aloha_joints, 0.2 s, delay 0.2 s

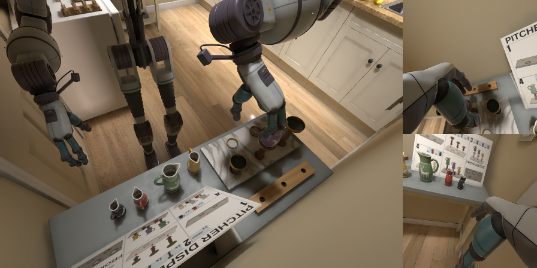R joints -36 17 16 139 22 -56 22, 301 -319 25, 10 20 -97, 97 -25 5, 119, tips 21 -14 152, 30 130 154, 6 130 155. L joints 72 46 -76 126 36 -103 96, 576 141 237, 1 1 -100, -90 -43 -1, 63, tips 22 -17 153, 30 -99 155, 6 -99 154. Torso joints 569. Base. Camera 792 -145 640, -49 30 -82, 44 89 7
[1.254, 0.801, -1.328, 2.207, 0.630, -1.803, 1.678, 0.53, 0.022, -0.017, 0.153, 0.030, -0.099, 0.155, 0.006, -0.099, 0.154, -0.633, 0.302, 0.277, 2.425, 0.378, -0.984, 0.387, 1.00, 0.021, -0.014, 0.152, 0.030, 0.130, 0.154, 0.006, 0.130, 0.155, 0.569, 0.000, 0.000, 0.000]

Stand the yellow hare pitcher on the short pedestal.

[1.399, 0.562, -1.557, 2.081, 0.803, -2.016, 2.240, 0.53, 0.021, -0.016, 0.153, 0.030, -0.099, 0.155, 0.006, -0.100, 0.154, -0.634, 0.302, 0.279, 2.426, 0.381, -0.981, 0.387, 1.00, 0.021, -0.014, 0.152, 0.030, 0.130, 0.154, 0.006, 0.130, 0.155, 0.568, 0.000, 0.000, 0.000]
